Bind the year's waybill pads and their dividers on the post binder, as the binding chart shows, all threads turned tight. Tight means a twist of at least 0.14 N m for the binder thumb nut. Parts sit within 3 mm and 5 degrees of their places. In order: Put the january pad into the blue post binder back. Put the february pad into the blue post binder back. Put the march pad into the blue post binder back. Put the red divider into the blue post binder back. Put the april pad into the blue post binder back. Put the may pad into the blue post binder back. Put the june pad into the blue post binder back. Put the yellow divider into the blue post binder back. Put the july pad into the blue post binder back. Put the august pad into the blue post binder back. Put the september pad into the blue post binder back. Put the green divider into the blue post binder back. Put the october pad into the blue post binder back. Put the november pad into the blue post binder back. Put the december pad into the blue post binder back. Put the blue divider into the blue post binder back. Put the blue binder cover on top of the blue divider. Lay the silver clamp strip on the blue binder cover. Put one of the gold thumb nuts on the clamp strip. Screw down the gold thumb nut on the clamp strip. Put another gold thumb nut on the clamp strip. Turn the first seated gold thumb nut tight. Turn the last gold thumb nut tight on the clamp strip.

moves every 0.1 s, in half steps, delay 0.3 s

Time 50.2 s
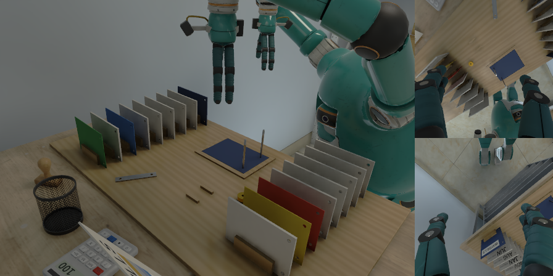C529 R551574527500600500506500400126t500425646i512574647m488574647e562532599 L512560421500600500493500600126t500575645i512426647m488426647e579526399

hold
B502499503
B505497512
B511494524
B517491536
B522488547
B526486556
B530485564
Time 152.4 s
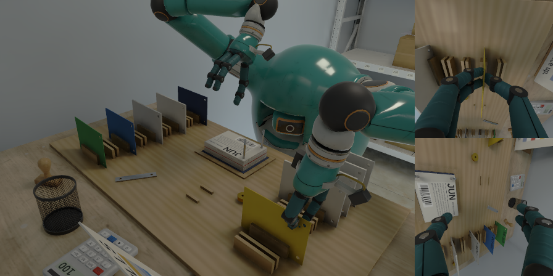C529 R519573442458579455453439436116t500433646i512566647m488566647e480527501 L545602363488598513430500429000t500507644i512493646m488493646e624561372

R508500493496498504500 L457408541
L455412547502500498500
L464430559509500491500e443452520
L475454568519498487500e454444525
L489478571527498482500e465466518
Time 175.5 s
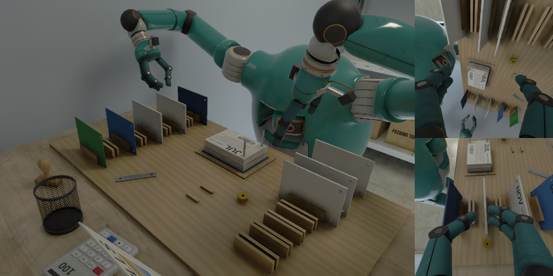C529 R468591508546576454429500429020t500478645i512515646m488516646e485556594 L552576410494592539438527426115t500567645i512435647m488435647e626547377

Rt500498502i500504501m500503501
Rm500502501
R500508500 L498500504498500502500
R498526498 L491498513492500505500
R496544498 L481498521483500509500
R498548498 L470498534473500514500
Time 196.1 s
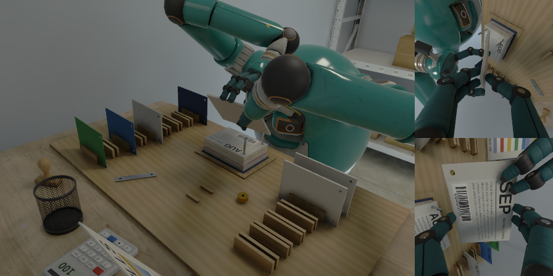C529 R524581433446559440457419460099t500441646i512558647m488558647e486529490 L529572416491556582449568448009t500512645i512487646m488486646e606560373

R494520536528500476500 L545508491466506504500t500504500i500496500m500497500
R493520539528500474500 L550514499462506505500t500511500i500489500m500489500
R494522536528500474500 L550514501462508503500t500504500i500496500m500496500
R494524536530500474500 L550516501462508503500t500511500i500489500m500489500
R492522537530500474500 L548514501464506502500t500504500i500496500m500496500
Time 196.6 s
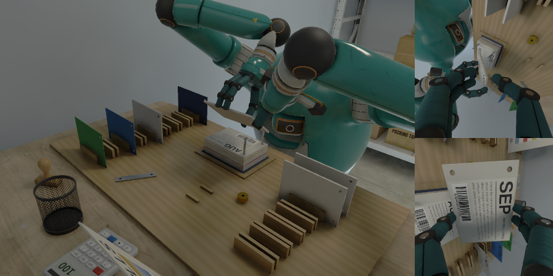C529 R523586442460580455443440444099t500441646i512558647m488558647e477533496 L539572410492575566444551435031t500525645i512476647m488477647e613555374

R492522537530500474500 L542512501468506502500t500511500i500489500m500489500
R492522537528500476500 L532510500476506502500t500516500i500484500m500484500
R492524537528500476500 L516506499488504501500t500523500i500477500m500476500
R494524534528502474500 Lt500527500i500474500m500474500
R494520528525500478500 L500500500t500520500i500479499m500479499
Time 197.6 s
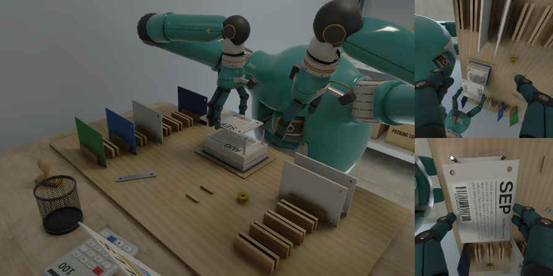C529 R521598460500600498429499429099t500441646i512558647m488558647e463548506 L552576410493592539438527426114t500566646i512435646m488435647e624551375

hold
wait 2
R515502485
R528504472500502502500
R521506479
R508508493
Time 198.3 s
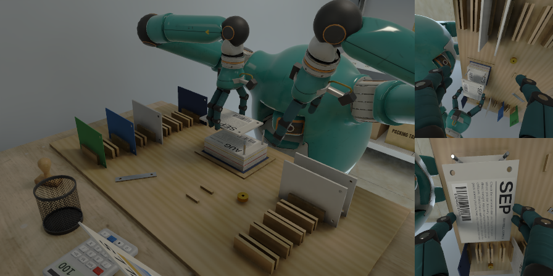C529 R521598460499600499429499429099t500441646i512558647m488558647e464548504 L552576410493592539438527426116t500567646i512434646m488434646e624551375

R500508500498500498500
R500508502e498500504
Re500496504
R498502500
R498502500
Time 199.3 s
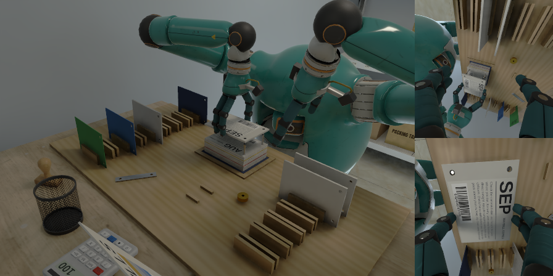C529 R525601456499600499429498430099t500441646i512558647m488558647e465548501 L552576410493592539438527426116t500567646i512434646m488434646e624551375

hold
R498500500
hold
R500500500
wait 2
R500516500
R500530500
R500538500
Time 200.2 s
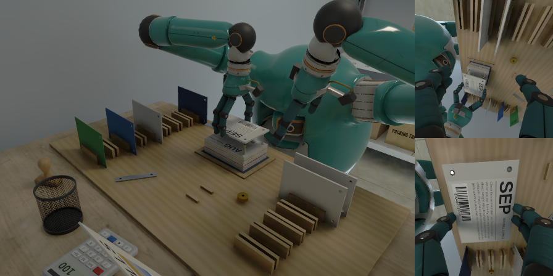C529 R525601456499600499429498430099t500441646i512558647m488558647e465548501 L552576410493592539438527426116t500567646i512434646m488434646e624551375

R500538500t500516501i500487501m500488501
R500528500t500505501i500496501m500496501
R500516500t500499500i500501500m500501500
Rt500498500i500502500m500502500
Rt500497500i500503500m500503500
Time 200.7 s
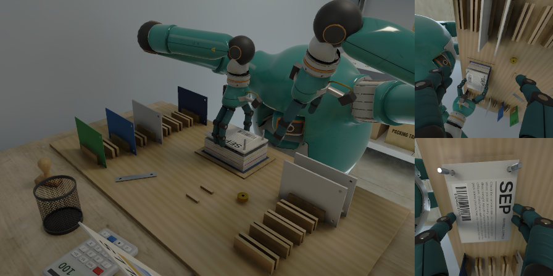C529 R525610456499600499429498430100t500441646i512558647m488558647e464553499 L552576410493592539438527426116t500567646i512434646m488434646e624551375

R500500500t500496500i500504500m500504500
Rt500494500i500506500m500506500
Rm500504500
hold
R500498500
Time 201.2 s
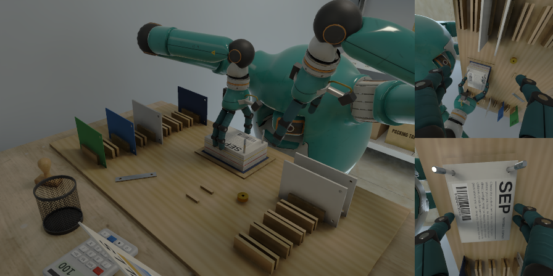C529 R525611456499600498429498430111t500435646i512563647m488563647e464553499 L552576410493592539438527426116t500567646i512434646m488434646e624551375

R500486500
R500466500t500502500i500501500m500501500
R496434500t500507501i500497501m500497501
R484410501t500504500i500497500m500497500
R454416501500500498500t500503499i500496499m500497499
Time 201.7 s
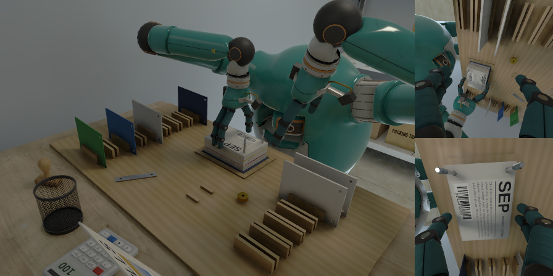C529 R525607456499600499429498430116t500433646i512566647m488566647e464551500 L552576410493592539438527426116t500567646i512434646m488434646e624551375

R426436501498500498500t500506499i500493499m500494499
R404466501498500496500t500509499i500490499m500490499e473506570
R394490499498500496500t500508500i500488500m500489500
R388502500498500496500t500507500i500488500m500488500
R390502499496500496500t500505500i500487500m500488500
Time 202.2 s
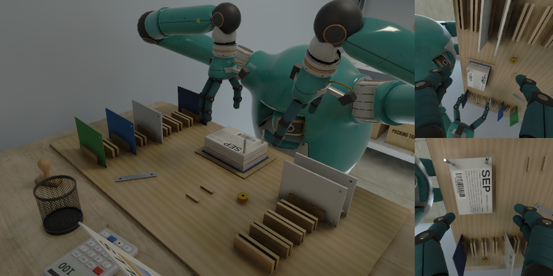C529 R510589456501600497429499430099t500442646i512558646m488558647e461547513 L552576410493592539438527426116t500567646i512434646m488434646e624551375

R390502499496500498500t500505500i500488500m500488500
R390504499498498498500t500506500i500488500m500488500
R390504498498498496500t500508500i500488500m500488500
R390502498496500496500t500509500i500488500m500488500
R390502499496500498500t500509500i500488500m500488500
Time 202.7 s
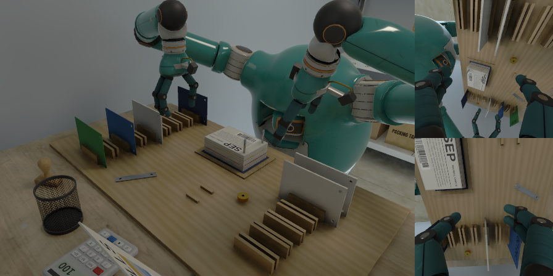C529 R479589456505600494429500429072t500451646i512540646m488541647e456554528 L552576410493592539438527426116t500567646i512434646m488434646e624551375

R390504499496500498500t500511500i500488500m500488500e499504510
R390504499496500498500t500512500i500488500m500488500
R390502499496500498500t500512500i500494500m500490500
R390502499498500496500t500512500i500495500m500495500
R392502497498500496500t500512500i500496500m500496500
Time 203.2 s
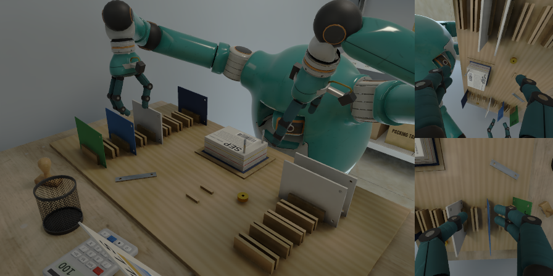C529 R448590456509599491429500429040t500466646i512523647m488523647e454558531 L552576410493592539438527426116t500567646i512434646m488434646e624551375

R398502497496500498500t500503499i500497499m500497499
R408502496496498500500t500502500i500498500m500498500
R444502498t500503499i500498499m500498499
R482500497500500502500t500511497i500493498m500493498
Rt500504500i500500501m500501500
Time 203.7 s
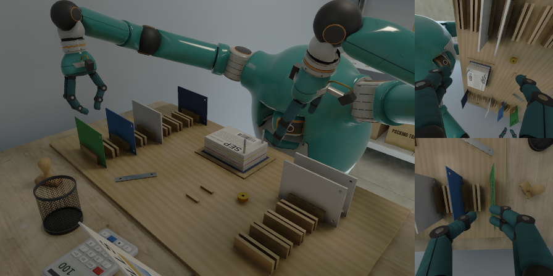C529 R419591457513598488430501429022t500478645i512517646m488516646e455559519 L552576410493592539438527426116t500567646i512434646m488434646e624551375

Rt500504499i500496499m500496499
Rt500498502i500503501m500504501
hold
Rm500503501
hold
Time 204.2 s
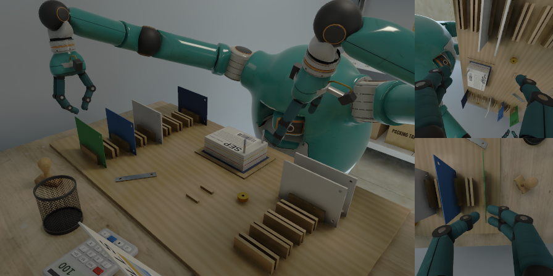C529 R417591456513598488430500429012t500484644i512513646m488513646e456559516 L552576410493592539438527426116t500567646i512434646m488434646e624551375

hold
R500524498 L489498513488502505500e490484505
R498546496 L476494526477506510500
R498552498 L466492534469510512500
R498546500t500505500i500497500m500496500 L464494537467510512500
R500532500i500496500m500495500 L465494539467510514500
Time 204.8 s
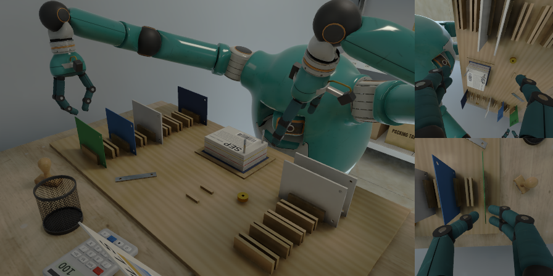C529 R417594456512599488430500429016t500483646i512516646m488516646e455561518 L550576411492594534436521426116t500567646i512434646m488434646e621549376

R500516500t500505500 L465494539467510514500
R500506500t500505500i500496500m500495500 L465494539465510514500
Rt500505500i500496500m500495500 L465494539465510514500
Rt500505500i500496500m500495500 L465494539467510514500
Rt500505500i500496500m500495500 L465494539467510514500e452462531
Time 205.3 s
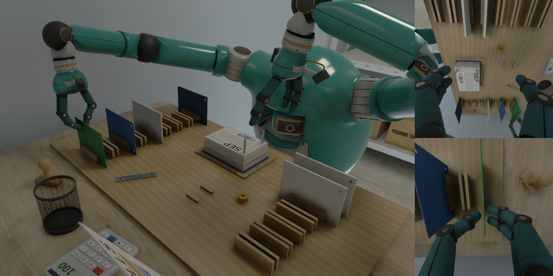C529 R417603456512599488430500429007t500488646i512512646m488512647e454565520 L540574421481598504429489431116t500567646i512434646m488434646e608541380

Rt500501500i500496501m500499500 L465494539465510514500
Rt500502499i500501500m500499499 L465494539465512514500
Rt500510495i500494497m500492496 L465496539467512514500
R502496498t500520489i500487493m500485493 L464496537467510514500
R504474496t500525485i500481490m500480490 L464496537465510514500
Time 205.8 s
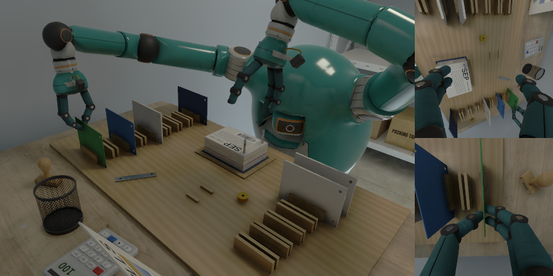C529 R417603456512599488430500429000t500492646i512508647m488508647e454565520 L530573431467591475426459447116t500567646i512434646m488434646e594531389

R508446493 L464496537467510514500
R521424481t500523486e516458469 L470496532471510512500
R536412465e523452456 L478498526477508510500
R545408457e531448450 L489500513488504507500
R551416458502502498500
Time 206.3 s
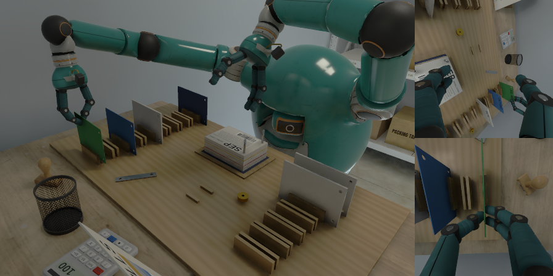C529 R418596455512598488430500429000t500494645i512508646m488507646e456560516 L520571440453574453429436471116t500567646i512434646m488434646e580524402

R568432471505502490500 L500498500
R587454486511502483500e521462491 L500498500500500500500
R598478503514502477500e509468519
R603496515514504473500e494484532
R606506519516504471500e490498533
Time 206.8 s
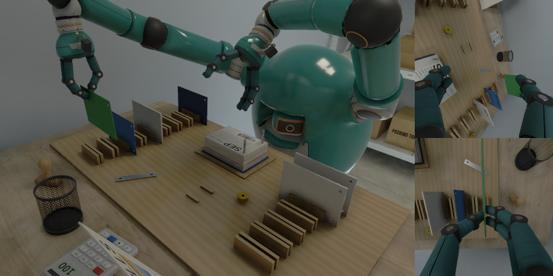C529 R434574445517598490429506430000t500494645i512508646m488507646e463548506 L518571443448568448431431478116t500567646i512434646m488434646e578523405

R605506517518504471500e492504525
R607506517518504471500e489512521
R607504517516504469500e489512519
R605506513516506467500
R603504505514506465500 L500500502
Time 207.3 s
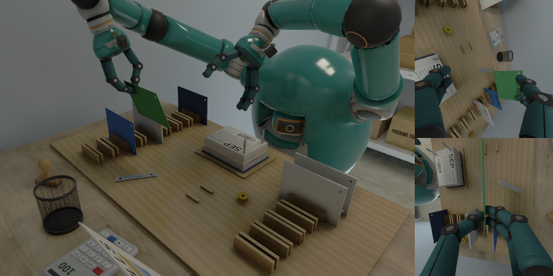C529 R463573449540592504431533435000t500494645i512508646m488507646e461546513 L517571443448568448431431478116t500567646i512434646m488434646e578523405

R594502496510508463500
R581502486508512463500
R561500482504512468500
R539498481500510474500
R519500489499506484500
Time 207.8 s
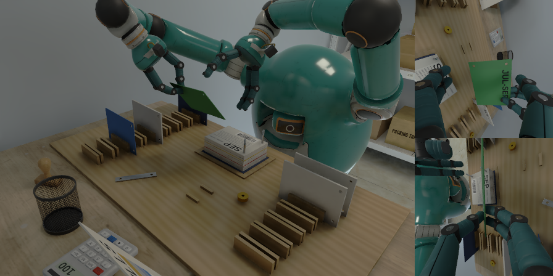C529 R491573450566574510442559444000t500494645i512508646m488507646e459551515 L518571443448568448431431478116t500567646i512434646m488434646e578523405

hold
hold
hold
hold
hold
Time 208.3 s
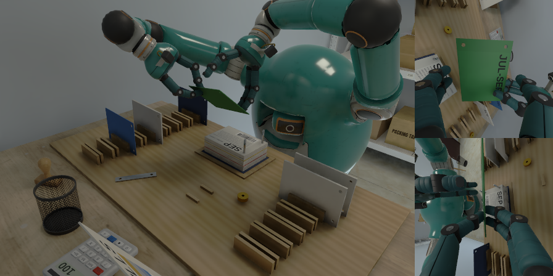C529 R499573447577563507449568448000t500494645i512508646m488507646e458554515 L518571443448568448431431478116t500567646i512434646m488434646e578523405

hold
L492506495504498496500
L485514491507498491500
R500500498 L481522487508498493500
L483524485t500496500i500505500m500505500
L491516491500500500500t500488500i500513500m500512500
L498504496m500512500
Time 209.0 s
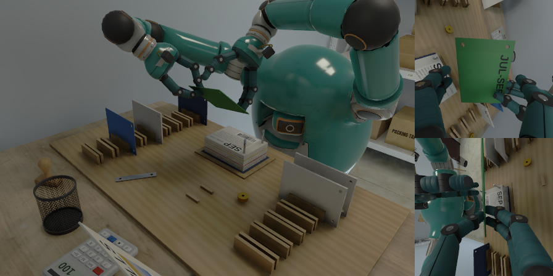C529 R499573447577563507449568448000t500494645i512508646m488507646e458554515 L515573442452572450428435475116t500567646i512434646m488434646e576525403

Lt500491500i500505500m500505500
Lt500502501
Rt500522487i500481490 L500500500t500497501i500507501m500506501
Lt500491502i500511502m500511502e504494504
Re502492504 Lt500487502i500511502
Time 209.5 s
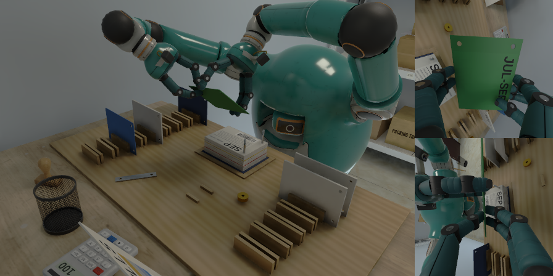C529 R499573446577563507449568448000t500494645i512508646m488507646e458554515 L514576440452573450428435475102t500560645i512441646m488442646e576527402

Lt500485501i500513501m500513501
Lt500485501
hold
Rt500517491i500485493m500485493
Rt500506497i500495498m500495498
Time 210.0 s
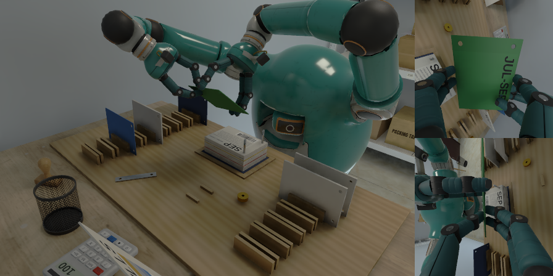C529 R499573446577563506449568448000t500494645i512508646m488507646e458553515 L514576440452572450428435475100t500560646i512444647m488443647e576526403

R500500500t500499500i500501500m500501500
R498498500t500498500i500502500m500502500
R496498500t500497500i500503500m500503500
R492494501t500496500i500504500m500504500
R484488501t500495500i500504500 L502502502502500498500
R471480510498498506500t500488500i500512500m500511500 L507512510511494491500
R461480523497498516500t500495500i500503500m500503500 L509524519521490485500
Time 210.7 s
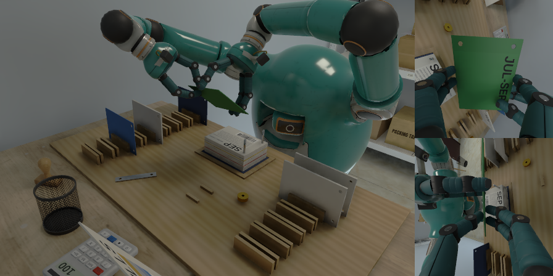C529 R498572446577563506449568448003t500490645i512511646m488510646e458553515 L514576440452572450428435475100t500561646i512444647m488444647e576526403

R469494540494496526500t500489500i500510500m500510500 L512532525527488482500
R480510558490494533500t500496500i500503500m500504500 L516534527529486480500
R486516565490494537500t500488500i500512500m500512500 L516534527529484480500
R488518565490494537500t500496500i500504500m500504500 L514534529531486480500
R488518563490494537500t500490500i500511500m500511500 L514536527531486480500
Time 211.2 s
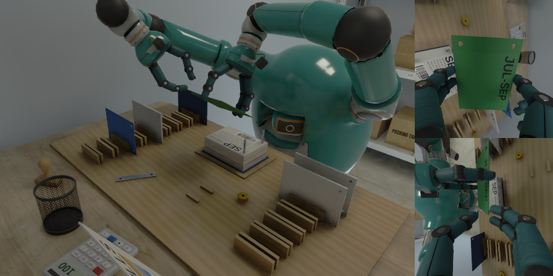C529 R490570455565576505439556443025t500478645i512521646m488520647e458549523 L517582445467586462424452457100t500561646i512444647m488444647e573530402

R488518561490494537500t500497500i500504500m500504500e507486570 L516536525531486480500
R490514553492496531500t500489500i500511500m500511500 L516534527529486480500
R493510541494496522500t500483500i500516500m500517500 L514534525529486480500
R496506522497498512500t500476500i500524500m500524500 L512534523527486482500
Rt500475500i500526500m500527500 L511528519525488484500
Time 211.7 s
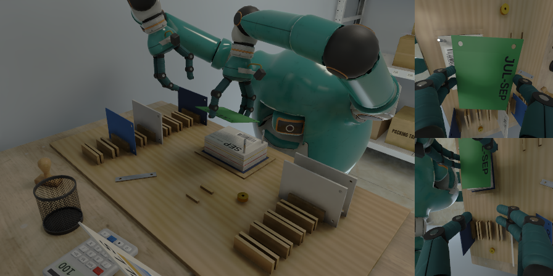C529 R486575472536593500428528436046t500468646i512532646m488531647e459546542 L522592453489598485425482437100t500561646i512444647m488444647e569537399

Rt500481500i500521500m500522500 L509516511515494491500
Rt500487499i500513499m500514499
R500500500t500491499 L500500502
Ri500503500
Rt500497500
